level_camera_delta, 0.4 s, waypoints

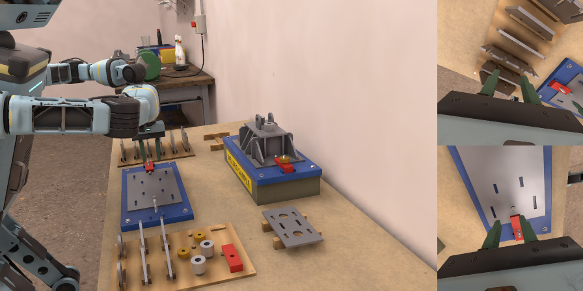R -267 458 1219, 0 100 -1, -97 0 -22, 39. L -343 408 1477, 0 100 -1, 48 -1 -88, 46. Base. Camera 536, -2 33 94, 100 7 0

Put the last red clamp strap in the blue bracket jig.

R567499374500499500500 L500500499500500500500 B500500500
